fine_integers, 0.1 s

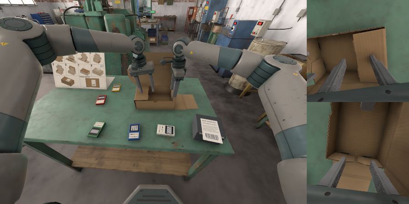R 660 -118 84, 1 1 -100, 100 5 1, 65. L 652 49 98, 0 -16 -99, -1 99 -16, 63. Base. Head 1 43. Camera 136 2 483, 73 1 -69, 2 -100 0
65971,-11805,8429,21685,22710,165,6491,65211,4892,9805,-220,31276,-2575,6350,0,0,0,158,7537

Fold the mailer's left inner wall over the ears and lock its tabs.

65909,-12061,7033,21751,22715,-33,6588,65288,6766,9161,-221,31392,-861,3150,3,10,6,164,7536
